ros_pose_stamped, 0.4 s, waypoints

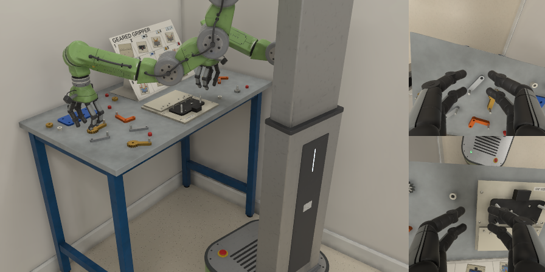R 437 -23 84, 3 6 -100, -29 96 5, 40, tips 19 -29 146, 18 28 146, -18 28 146, -18 -28 146. L 402 556 93, 0 1 -100, 90 44 0, 38, tips 18 27 146, 18 -27 146, -18 -27 146, -18 26 146. Base. Camera -915 1077 776, 69 -55 -48, -63 -78 -1
right_pose: {position: {x: 0.4371, y: -0.0234, z: 0.0838}, orientation: {x: -0.146, y: 0.989, z: 0.027, w: 0.018}}
right_gripper: {position: 0.0403}
right_thumb: {thumb_x: 0.0185, thumb_y: -0.0285, thumb_z: 0.1460}
right_index: {index_x: 0.0184, index_y: 0.0278, index_z: 0.1464}
right_middle: {middle_x: -0.0184, middle_y: 0.0281, middle_z: 0.1462}
right_ring: {ring_x: -0.0184, ring_y: -0.0282, ring_z: 0.1464}
left_pose: {position: {x: 0.4016, y: 0.5556, z: 0.0931}, orientation: {x: -0.530, y: -0.848, z: -0.002, w: 0.001}}
left_gripper: {position: 0.0379}
left_thumb: {thumb_x: 0.0184, thumb_y: 0.0272, thumb_z: 0.1465}
left_index: {index_x: 0.0184, index_y: -0.0267, index_z: 0.1464}
left_middle: {middle_x: -0.0184, middle_y: -0.0268, middle_z: 0.1464}
left_ring: {ring_x: -0.0184, ring_y: 0.0264, ring_z: 0.1463}
base: {forward: 0.0000, left: 0.0000, turn_left: 0.000}

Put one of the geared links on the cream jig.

right_pose: {position: {x: 0.4756, y: -0.0905, z: 0.0914}, orientation: {x: -0.364, y: 0.931, z: 0.000, w: 0.003}}
right_thumb: {thumb_x: 0.0185, thumb_y: -0.0293, thumb_z: 0.1459}
right_index: {index_x: 0.0184, index_y: 0.0284, index_z: 0.1465}
right_middle: {middle_x: -0.0184, middle_y: 0.0287, middle_z: 0.1460}
right_ring: {ring_x: -0.0184, ring_y: -0.0281, ring_z: 0.1464}
left_pose: {position: {x: 0.4010, y: 0.5558, z: 0.0933}, orientation: {x: -0.533, y: -0.846, z: -0.001, w: -0.001}}
left_gripper: {position: 0.0380}
left_thumb: {thumb_x: 0.0184, thumb_y: 0.0274, thumb_z: 0.1450}
left_index: {index_x: 0.0184, index_y: -0.0266, index_z: 0.1462}
left_middle: {middle_x: -0.0184, middle_y: -0.0266, middle_z: 0.1462}
left_ring: {ring_x: -0.0184, ring_y: 0.0272, ring_z: 0.1461}
base: {forward: -0.0001, left: 0.0001, turn_left: 0.000}
